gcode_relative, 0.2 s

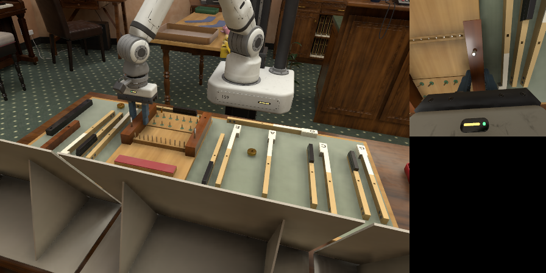R 500 -256 54, 0 0 -100, 1 -100 0, 28. Base. Camera 1230 125 529, -81 -19 -55, -25 97 4

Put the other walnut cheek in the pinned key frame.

G91 G1 X-0.1 Y-0.1 Z-1.2 A0.0 B0.0 C0.0 S43.5
